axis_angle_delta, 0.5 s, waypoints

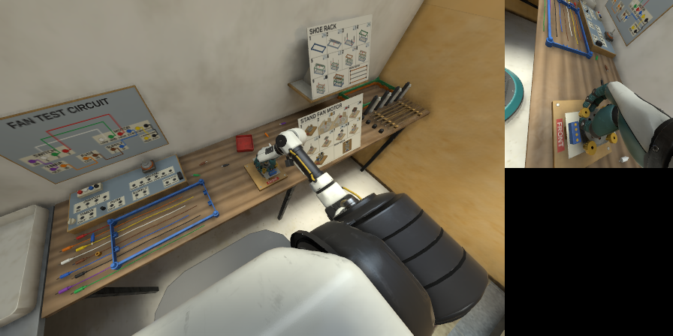R 423 -310 897, -1 -1 -100, 57 82 -1, 21, tips 18 29 124, 24 66 125, 5 65 125, -9 40 59, -21 40 53. Base. Head -29 55. Camera 53 -38 1553, 50 -28 -82, -49 -87 0

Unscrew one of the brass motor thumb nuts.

position: 0.0 0.3 -0.3; rotation: 0.00 -0.01 -1.00 57.4; gripper: 2.3; thumb: -0.1 -0.1 0.0; index: 0.0 0.1 0.0; middle: 0.1 0.1 0.0; ring: 0.0 0.0 0.4; little: 0.0 -0.2 0.4
base: 0.0 0.0 0.0
